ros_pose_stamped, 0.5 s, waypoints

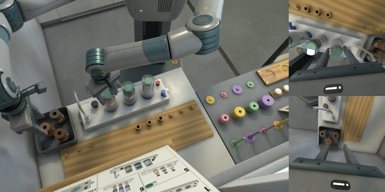R 705 -404 241, 1 0 -100, 92 39 1, 56. L 545 -201 132, 0 0 -100, 70 -71 0, 57. Base. Camera 933 -56 964, -43 1 -90, -1 100 1
right_pose: {position: {x: 0.7054, y: -0.4043, z: 0.2412}, orientation: {x: 0.554, y: 0.833, z: 0.002, w: 0.002}}
right_gripper: {position: 0.0558}
left_pose: {position: {x: 0.5455, y: -0.2009, z: 0.1316}, orientation: {x: 0.925, y: 0.381, z: 0.001, w: 0.001}}
left_gripper: {position: 0.0567}
base: {forward: 0.0000, left: 0.0000, turn_left: 0.000}

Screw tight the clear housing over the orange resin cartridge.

right_pose: {position: {x: 0.7059, y: -0.4051, z: 0.2409}, orientation: {x: 0.556, y: 0.831, z: 0.001, w: 0.000}}
left_pose: {position: {x: 0.5460, y: -0.2016, z: 0.1316}, orientation: {x: 0.967, y: -0.254, z: -0.001, w: 0.000}}
left_gripper: {position: 0.0461}
base: {forward: -0.0001, left: -0.0003, turn_left: 0.000}
